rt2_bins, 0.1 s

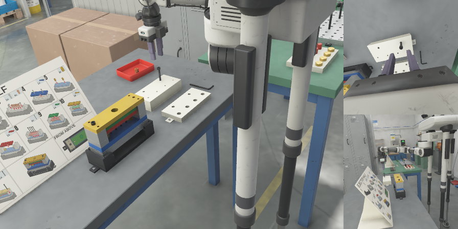R 677 -194 156, -1 0 -100, -1 -100 0, 32. Base. Camera -157 702 698, 55 -62 -56, -79 -61 -10

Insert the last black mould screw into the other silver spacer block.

0 128 128 124 128 128 128 181 128 128 128
